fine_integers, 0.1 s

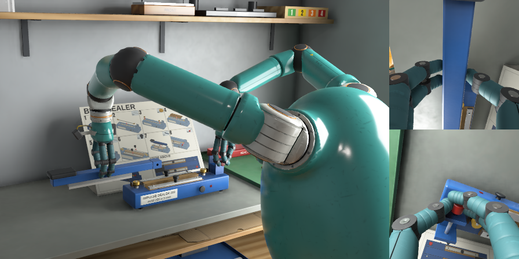R 417 -146 105, 1 0 -100, -9 100 0, 1, tips 0 -9 144, 12 0 143, -12 18 147. L 566 248 137, 0 0 -100, 95 -31 0, 25, tips 0 21 145, 12 -20 147, -12 -20 147. Base. Camera -426 1056 578, 61 -75 -24, -77 -64 2
41717,-14590,10511,-1349,31334,-22,109,0,-899,14416,1152,26,14296,-1151,1814,14661,56604,24835,13722,25408,18450,28,2471,0,2147,14510,1151,-2030,14656,-1151,-2038,14656,0,0,0

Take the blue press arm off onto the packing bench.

41660,-14592,10499,-1345,31326,-30,0,0,166,13908,1152,-250,14156,-1152,371,14127,57791,29798,13237,25413,18457,77,1018,0,642,13939,1151,-890,14265,-1152,-899,14267,-11,9,0
